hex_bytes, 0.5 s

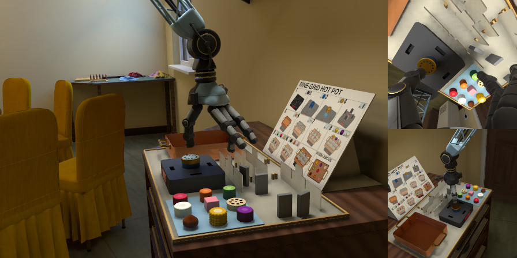R 35 288 1062, 4 100 -3, 78 -5 -62, 122, tips 0 -75 176, 30 124 157, 0 70 178, -30 125 157. Camera 424, -1 23 97, 100 4 0

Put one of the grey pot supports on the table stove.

89CCBC8807F97BFD446B880089A807800800800800725803800800800
